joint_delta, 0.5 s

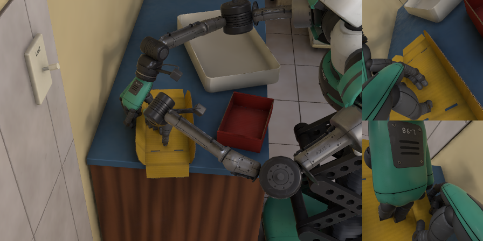R joints 90 19 -72 67 71 -69 3, 648 -15 24, -13 -12 -98, 72 67 -17, 21, tips 16 23 105, 17 73 107, 6 43 72, -10 40 64, -22 39 58. L joints 70 25 -47 78 82 -81 -50, 585 45 17, 1 -3 -100, -5 100 -3, 30, tips 15 -24 124, 23 -69 126, 7 -69 126, -10 -40 66, -22 -39 59. Torso joints 147. Base. Camera 554 1113 981, -1 -76 -65, -100 2 -1

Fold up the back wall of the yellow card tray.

R494524511535515502470503t501498501i499503501m500500500r500500501l501500501 L485500500492502513485501t501500500i500500500m500500500r500500500l500500500 T499 B500500500
